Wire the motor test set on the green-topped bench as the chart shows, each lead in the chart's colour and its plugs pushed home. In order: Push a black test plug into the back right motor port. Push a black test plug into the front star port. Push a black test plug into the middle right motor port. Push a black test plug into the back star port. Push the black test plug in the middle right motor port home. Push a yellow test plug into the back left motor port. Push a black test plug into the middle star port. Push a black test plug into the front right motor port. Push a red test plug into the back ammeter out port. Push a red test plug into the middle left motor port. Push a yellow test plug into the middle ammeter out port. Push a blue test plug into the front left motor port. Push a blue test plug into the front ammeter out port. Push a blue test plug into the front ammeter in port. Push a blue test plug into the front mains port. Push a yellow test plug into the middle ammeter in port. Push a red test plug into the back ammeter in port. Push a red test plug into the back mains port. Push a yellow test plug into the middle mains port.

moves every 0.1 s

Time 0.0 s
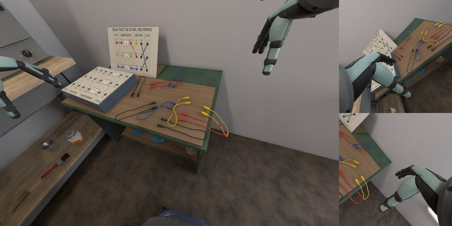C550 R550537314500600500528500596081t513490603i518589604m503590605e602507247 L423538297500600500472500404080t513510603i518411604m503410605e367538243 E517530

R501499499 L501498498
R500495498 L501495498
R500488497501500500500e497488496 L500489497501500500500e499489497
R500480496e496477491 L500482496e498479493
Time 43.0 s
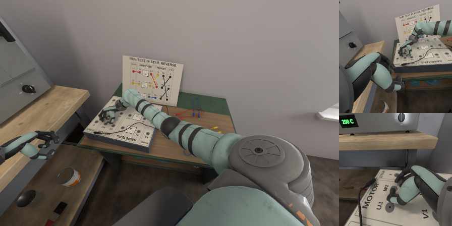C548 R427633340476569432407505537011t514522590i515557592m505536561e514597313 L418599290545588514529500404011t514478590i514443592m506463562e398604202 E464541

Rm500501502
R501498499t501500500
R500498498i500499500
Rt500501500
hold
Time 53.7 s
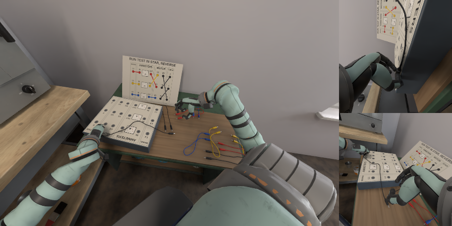C548 R523599333465588469433500574012t514522590i514557592m505537563e600604293 L422634326447576537482533407002t515472590i515450592m506463562e409609221 E464541

Lt500501500i499500500
Lt500500499i500503498
Lt501496497i502506496m500500498
Lt501492496i502509495m500500497
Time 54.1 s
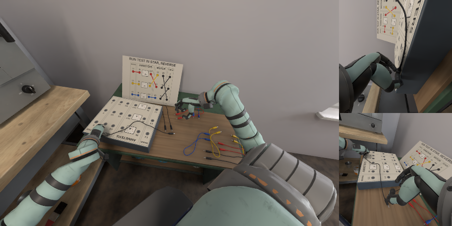C548 R523599333465588469433500574012t514522590i514557592m505537563e600604292 L422634326447576537482533407002t515472589i516452591m506463561e409609221 E464541

hold
Lt501491496i501510495m500500497
hold
Lm500500497
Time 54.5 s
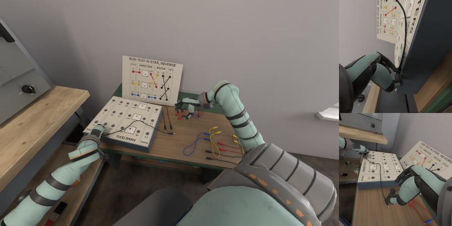C548 R523599333465588469433500574012t514522590i514557592m505537563e600604292 L422634326447576537482533407001t515472590i515452591m506463557e409609221 E464541

Lt501491496
hold
Lm500500498
hold
hold
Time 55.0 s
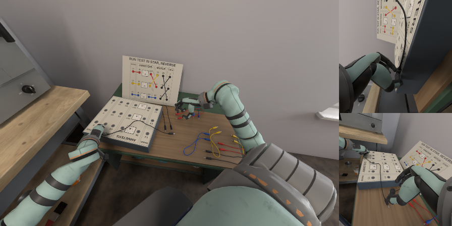C548 R522599333465588469433500574012t514522590i514557592m505537563e600604292 L422634326447576537482533407001t515472590i515452591m506463554e409609221 E464541

Lm500499498
hold
L499496499
L500485500500500499500
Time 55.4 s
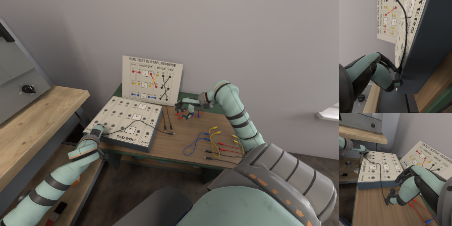C548 R523599333465588469433500574012t514522590i514557592m505537563e600604292 L422632326447577537482533407001t515472590i516453591m506462553e409608221 E464541

L500471502499500497500t501493497i502508496
L501458508497500493500t500497500i500503500e492483518
L503455513494500487500t500498500i500503500e493477526
L503467512492500482500t499501502i499499502m499501510
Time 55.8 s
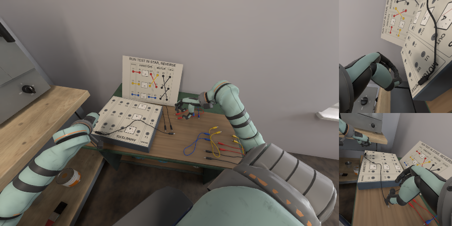C548 R523599333465588469433499574012t514522590i514557592m505537563e600604292 L423616330460586532487529405000t515468589i516458590m506462553e406602228 E464541

L502485506495500488500t500497502i500500502
L501495500498500496500
L500498498t500495500
Lt500498498i500503498m501500500
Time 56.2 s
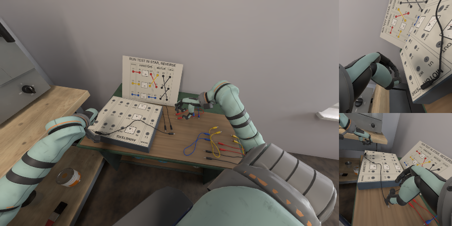C548 R523599333465588469433500574012t514522590i514557592m505537563e600604292 L424614331466590528489526404000t514466591i516457592m505463562e406599231 E464541

Lt500498498m500500498
L500498499t500500499i500501499
Lt500506501i499493500m499500500
Lt500510500i498488500m500500502
Lt500510500i498488500
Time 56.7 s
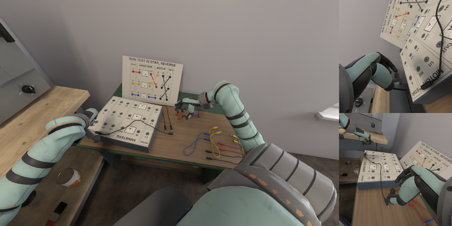C548 R523599333465588469433500574012t514522590i514557592m505537563e600604292 L424614331466590528489526404001t514471591i515451592m505464561e406599231 E464541

Li499492500
hold
Li500499500
hold
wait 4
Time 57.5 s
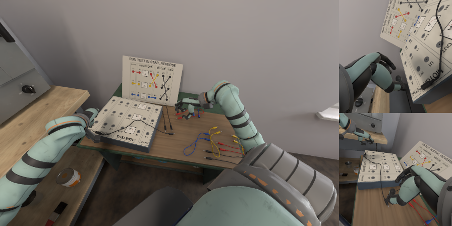C548 R523599333465588469433500574012t514522590i514557592m505537563e600604292 L424614331466590528489526404011t514477591i514444592m505464562e406599231 E464541

L501499497498500504500
L502500496496501509500
L502500495495502514500
L502501493494503517500
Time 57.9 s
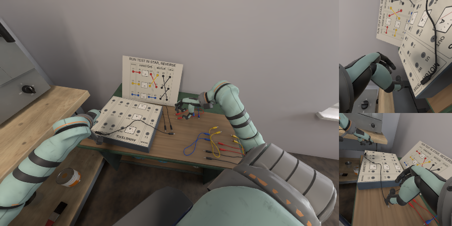C548 R523599333465588469433500574012t514522590i514557592m505537563e600604292 L424615329452585524483518403011t514477591i514444592m505464562e406599233 E464541

L503501493493504519500
L503501493494504520500
L503505493495504517500
L503508493496503514500
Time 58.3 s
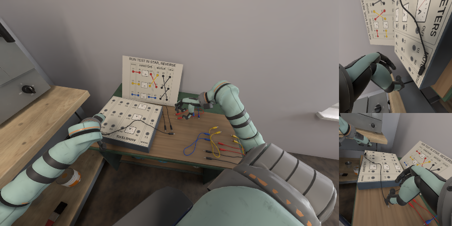C548 R523599333465588469433500574012t514522590i514557592m505537563e600604292 L425616327434572521475505403011t514477591i514444592m505464562e407598235 E464541

L501511495498502509500
L500514496499501504500
L500510497
hold
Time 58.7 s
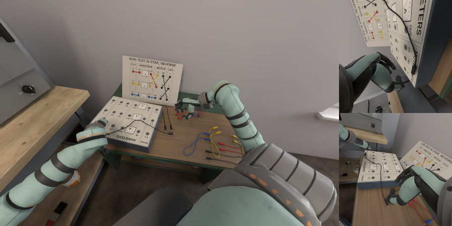C548 R523599333465588469433500574012t514522590i514557592m505537563e600604292 L425622326428566520473500404011t514477591i514444592m505464562e408599234 E464541

hold
hold
L498508499500500499500
L496518500e498500498
L496521500500500499500
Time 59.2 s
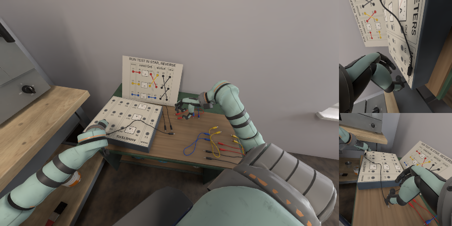C548 R522599333465588469433500574012t514522590i514557592m505537563e600604292 L424626326429567520473500404011t514477591i514444592m505464562e408600234 E464541

L497520499
L498517499500500499500
L499512499
L500506498
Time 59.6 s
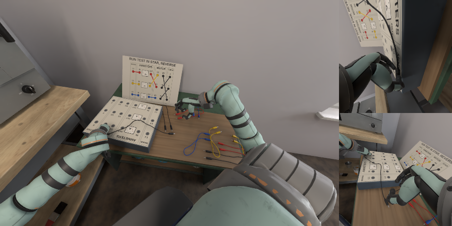C548 R523599333465588469433500574012t514522590i514557592m505537563e600604292 L423634326429568520473500404011t514477591i514444592m505464562e409601233 E464541

hold
hold
Lt501499500i500501500
Lt501495500i501505500
hold
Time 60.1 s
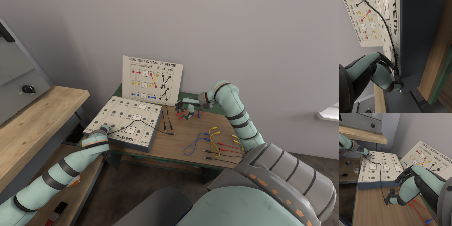C548 R522599333465588469433500574012t514522590i514557592m505537563e600604292 L423634326429568520473500404010t514476590i514444592m505464562e409601233 E464541

hold
Li501506499
Li501506499
Li501506499
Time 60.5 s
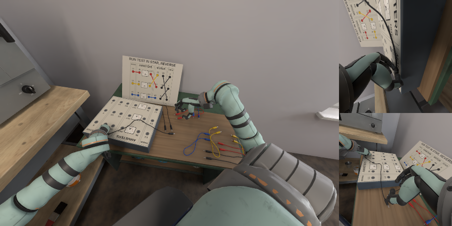C548 R522599333465588469433500574012t514522590i514557592m505537563e600604292 L423634326429568520473501404005t514473590i514446592m505464562e409601232 E464541

Lt500498500i501506499
Li501506499
Lt500498500i501506499
Lt500497500i501506499
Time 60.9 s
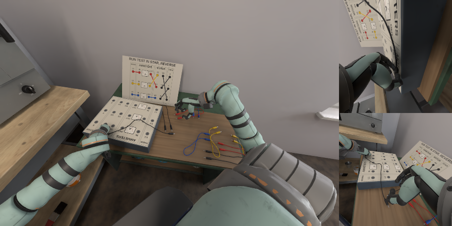C548 R522599333465588469433500574012t514522590i514557592m505537563e600604292 L423634326429568520473501404002t514471591i515448593m505464562e409601232 E464541

Li501507499
Lt501501499i501503498
Lt501498497i501506496m500500499
Lt501493496i502510494m500500497
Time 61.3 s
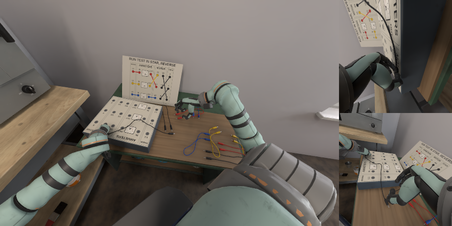C548 R522599333465588469433500574012t514522590i514557592m505537563e600604292 L423634326429568520473501404001t515470589i515449592m505464562e409601232 E464541

Lt501491495i502511494
Lt501492496i502510495m500500497
Lm500500497
hold
Lm500500497
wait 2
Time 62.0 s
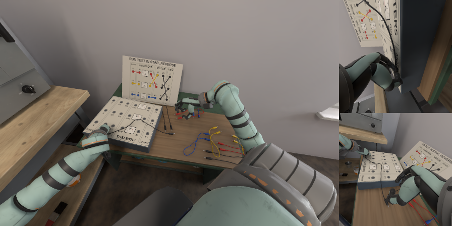C548 R522599333465588469433500574012t514522590i514557592m505537563e600604292 L423634326429568520473500404001t515470589i515449591m505463556e409601232 E464541

R491499500500497500500 L500491499499500499500m500500498
R479500503500493500500 L500477500499499498500
R466500507500488500500 L501462505498497493500t500494497i501508496m500499498e499488512
R456501509500484500500e464501536 L502452511496494485500t500496499i501506498e502483521
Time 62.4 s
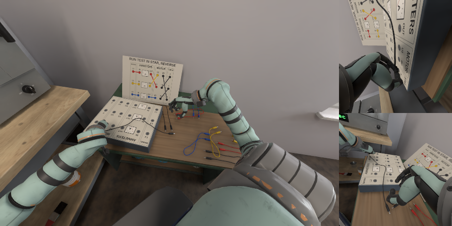C548 R514600335469588465425500566012t514522590i514557592m505537563e594604301 L424625327433572517475500403001t515470589i515450591m505463554e408599235 E464541

R450502510501483500500e455501537 L502458512496491479500t500495498i501507497m500499499e506484522
R446502510501482501500e450499535 L500472510496490476500t500494497
R444502509500480501500e445497532 L499484507497490475500t500495498i501506497
R444502509501480501500e441495528 L499493505498490475500t500497499i501504498
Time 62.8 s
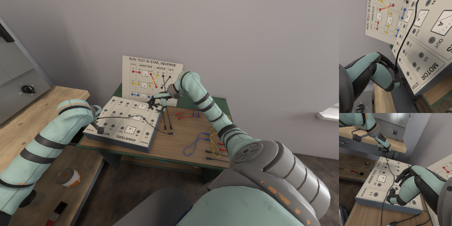C548 R491602339480588457409500542012t514522590i514557592m505537563e573603316 L425613332461592504489500401001t515470590i515450592m505462553e411594242 E464541

R444501510501481501500e439492523 L498497504499490475500
R444501510501481500500e436488519 L498498504500490475500
R446502509501482500500 L498498504501490475500
R448503508501482501500 L498498504502490475500
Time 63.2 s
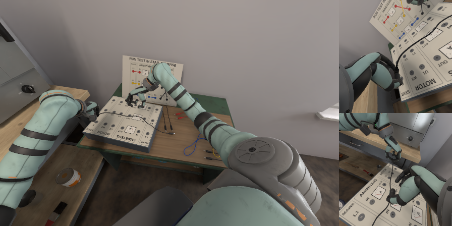C549 R470603344492588453401501517012t514522590i514557592m505537563e546597325 L426613334494600500503500400001t514471590i515450592m505462553e412594243 E464541

R457506506501485501500 L499498503503490475500
R467512504501490501500 L499499503504489476500t501496498i501505498
R478515502501494501500 L499500503505489476500
R487515500502496500500 L500500503506490476500
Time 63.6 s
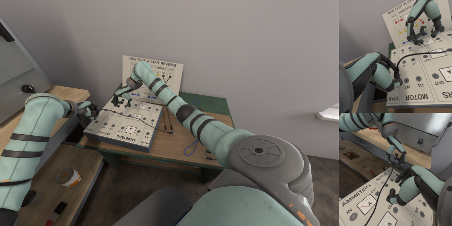C548 R453609347502588452400500496012t514522590i514557592m505537563e528590325 L427613336536593508522500402001t515471590i516450592m505462553e413598240 E464541

R494510499 L500501502506491477500
L500503503507491478500
R500499499500500501500 L501512503507492481500
L501523504506494486500t500495498
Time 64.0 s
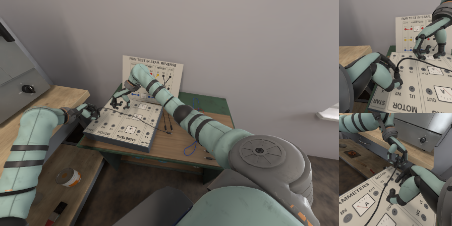C548 R451612347503588453400500494012t514522590i514557592m505537563e526590325 L427614339560577521533500406001t515471590i516450592m505462553e417604236 E464541

L501525504504495491500i500505497e506508495
L502521503503497494500e502503497
L501512501502498497500t501495498
L501503499t501496499i501505498
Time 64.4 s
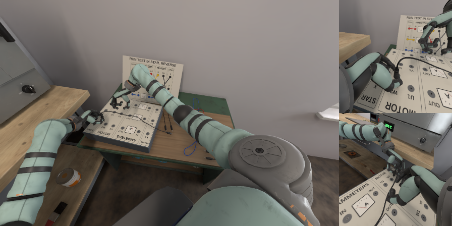C548 R450612347502588453400499494012t514522590i514557592m505537563e526590324 L428625341568567530539500408001t514471590i515450592m505462553e419607234 E464541

L501499498500500500500
Lt501496498
L500498499
hold
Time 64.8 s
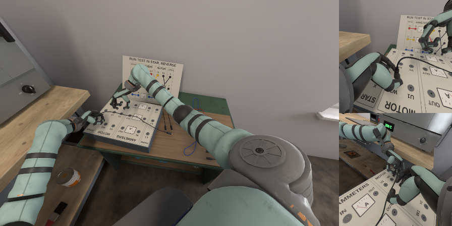C548 R450612347502588453400499494012t514522590i514557592m505537563e526590324 L428625341568567530540500408001t515471590i515450592m505462553e419607234 E464541

hold
L501497499
hold
hold
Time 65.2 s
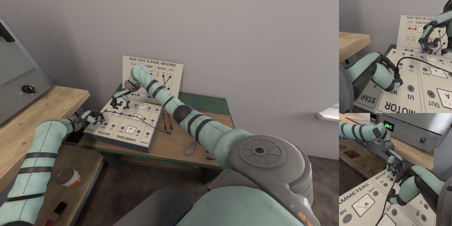C548 R450612347502588453400499494012t514522590i514557592m505537563e526590324 L428625341568567530539500408001t515471590i515450592m505462553e419607234 E464541

L501500498500500499500
L501501497499500498500
L501504497
L500506498
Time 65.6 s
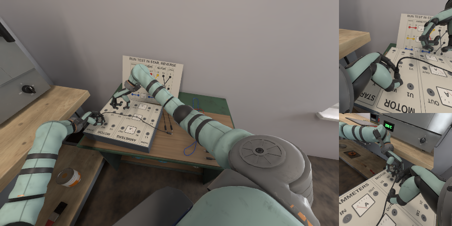C548 R450612347502588453400499494012t514522590i514557592m505537563e526590324 L428627340570566529539499408001t515471590i515450592m505462553e419608234 E464541

L501505499
L501504499
L500503499
L500502499e497498501
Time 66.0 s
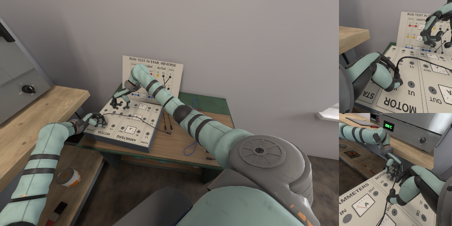C548 R450612347502588453400499494012t514522590i514557592m505537563e526590324 L428629340570566529539499408002t515471590i515450592m505462553e420608234 E464541

Le496497501
hold
hold
hold
hold
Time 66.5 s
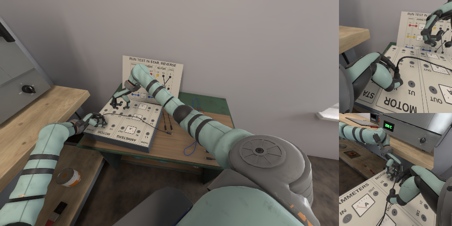C548 R450612347502588453400499494012t514522590i514557592m505537563e526590325 L428629340570566529539499408002t515471590i515450592m505462553e419608233 E464541

hold
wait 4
L501501498t500493497i501507496
L501503498t501492496i502508495
L501504498t501490496i502509495
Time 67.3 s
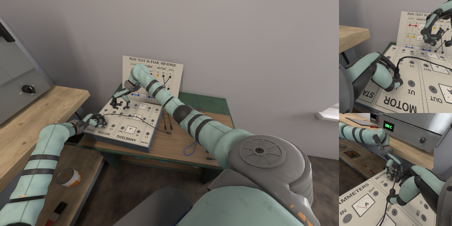C548 R450612347502588453400499494012t514522590i514557592m505537563e526590325 L428630340570566529539499408001t515471590i515451592m505462553e419608233 E464541

L501506498t501489495i502511494
L501507497t501487494i502512493
L501505497t501485492i502514491
L501506498t502484491i504516490
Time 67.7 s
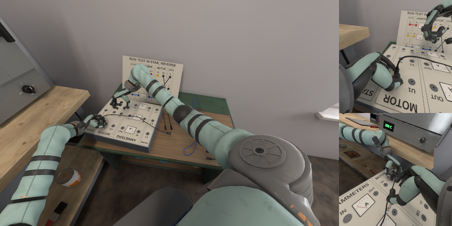C548 R450612348502588453400499494012t514522590i514557592m505537563e526590325 L428631340570566529539499408001t516470590i515450592m505462553e419609233 E464541

L501506499t502482489i504518488
L501505499
L500506499t501483490
hold
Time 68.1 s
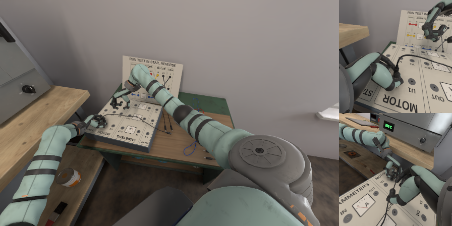C548 R450612348502588453400499494012t514522590i514557592m505537563e525590325 L428632341570565529539499408001t517470589i515450592m505462553e419608234 E464541

L499505497
L499502497
L499500498
hold
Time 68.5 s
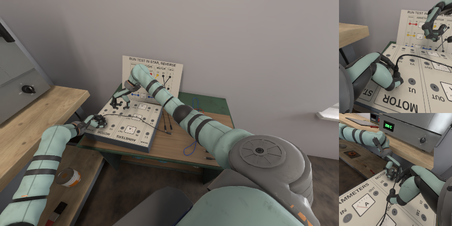C548 R450612348502588453400499494012t514522590i514557592m505537563e525590325 L428632340570566529539499408000t517469589i515450592m505462553e419608233 E464541

hold
L500500498500500500500
hold
hold
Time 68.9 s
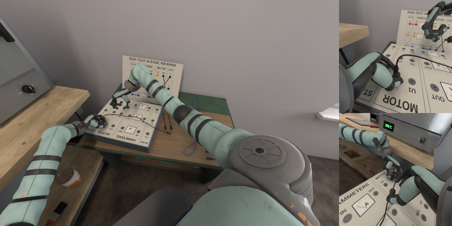C548 R450612347502588453400499494012t514522590i514557592m505537563e526590325 L428632340570565529539499408000t517469589i515450592m505462553e420608233 E464541

L500503498
L500505498
L500507498
L499508499e498498501
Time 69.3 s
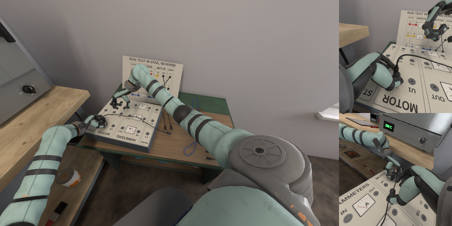C548 R450612348502588453400499494012t514522590i514557592m505537563e525590325 L428633341570565530539500408000t517469589i516450592m505462553e420608234 E464541

L499509498e497498500
L499508497t499485492
L499508497
L499508497
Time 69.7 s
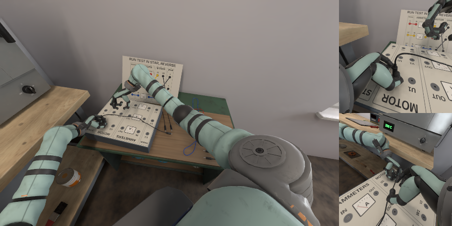C548 R450612348502588453400499494012t514522590i514557592m505537563e525590325 L428634341570565530539500408000t517468588i516451591m505462553e418608234 E464541

hold
L498506498
L498504498
L498502497
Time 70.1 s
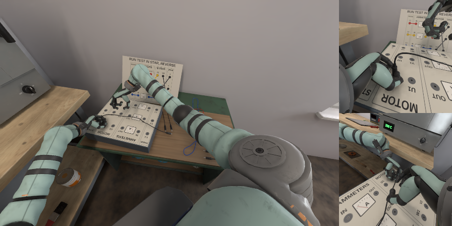C548 R450612348502588453400499494012t514522590i514557592m505537563e525590325 L428634341569566530539500408000t517468588i516452590m505462553e418608234 E464541

hold
hold
hold
L497503498
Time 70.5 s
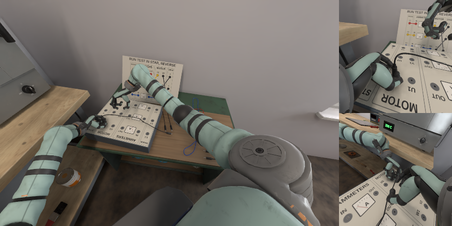C548 R450612348502588453400499494012t514522590i514557592m505537563e525590325 L429634341569566529539500408000t517468588i516452590m505462553e418608234 E464541

L497503500
hold
Lt501485492i503515491
L498504496
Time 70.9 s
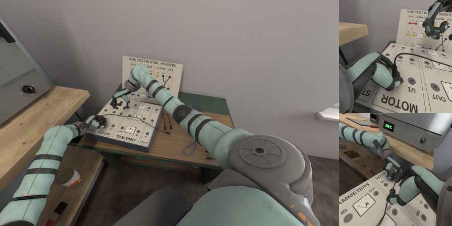C548 R450612348502588453400499494012t514522590i514557592m505537563e525590325 L428634341569566530539500408000t517468588i516453591m505462553e418608234 E464541

L499504494
L499504494
hold
L498503497
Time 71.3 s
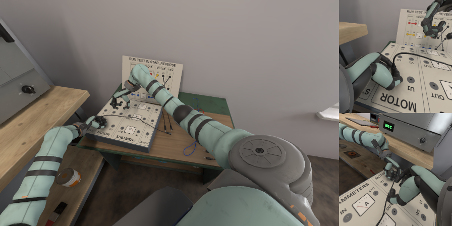C548 R450612348502588453400499494012t514522590i514557592m505537563e525590324 L429634340569566529539500408000t518466587i516453591m505462553e418608233 E464541

L498503499
L496502499t500487493i503514490
Lt500486492i503514491
L494501496
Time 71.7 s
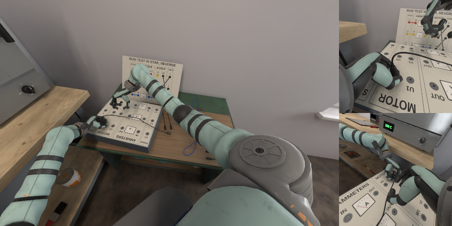C548 R450612348502588453400499494012t514522590i514557592m505537563e525590325 L430635341569566529539499408000t518465588i516457590m505462553e419608234 E464541

L492502495t500485491i503514490
Li504515489
Lt500484490
L493502496t500484489
L494502497i504516488
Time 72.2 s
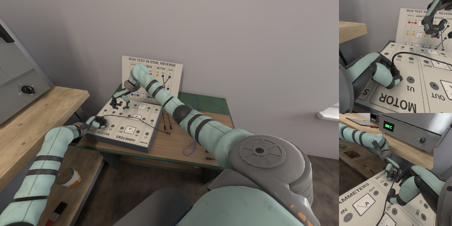C548 R450612347502588453400499494012t514522590i514557592m505537563e525590324 L429635341569566529539499408000t518464589i516457591m505462553e418608233 E464541

L495500497
L495497496
L494497496t500483488
Li504516487
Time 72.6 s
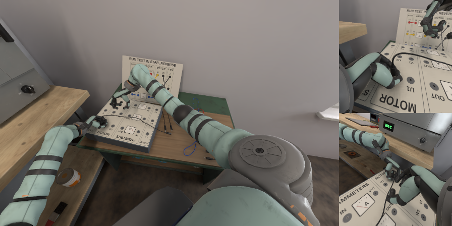C549 R450612347502588453400499494012t514522590i514557592m505537563e525590324 L429634341569566529539499408000t518464590i516457591m505462553e419608233 E464541

hold
hold
L493498497
L492498497t499489492i503510491m500500502
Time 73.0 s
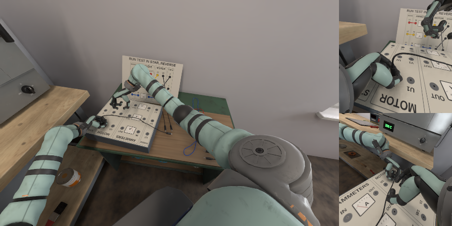C549 R450612347502588453400499494012t514522590i514557592m505537563e525590324 L429634341570566529539499408000t518464590i516457592m505462553e418608233 E464541

L492498496t497501498i500498497m500501506
L491498496t497511501i499489500m500501505
L490498496t496513501i498488500m500501507
L490498496t496512500i498489500
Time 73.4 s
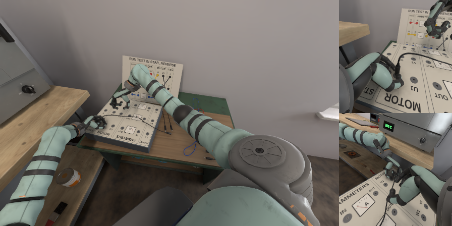C548 R450612347502588453400499494012t514522590i514557592m505537563e525590324 L427634340569566529539499408005t516473591i515448592m505464559e418608233 E464541

Li499494500
L500497499t500501500i500499500
L501496499i500502500
L501495499t501498500
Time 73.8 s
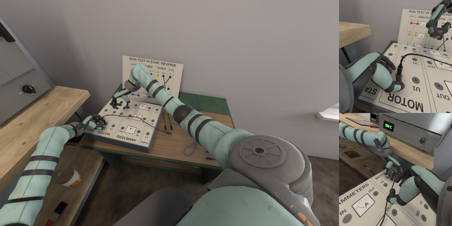C548 R450612347502588453400499494012t514522590i514557592m505537563e526590324 L426633340570566529539499408011t514478591i514444592m505464562e418607233 E464541

L501493499
L500490499
L500490499
L501491499t500499500
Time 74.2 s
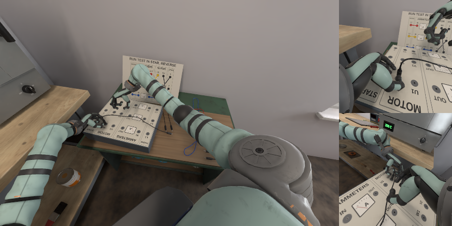C548 R450612347502588453400499494012t514522590i514557592m505537563e526590325 L427630340570566529539499408010t515477591i514445592m505464562e417607233 E464541

L501494499
hold
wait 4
L501499498
hold
